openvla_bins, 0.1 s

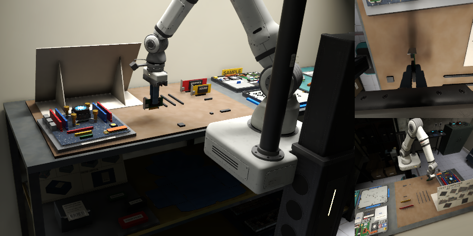R -90 -69 1387, -6 91 40, -53 -37 76, 7. Base. Camera 1430, 6 -92 -39

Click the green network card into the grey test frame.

114 133 112 128 128 128 0 128 128 128
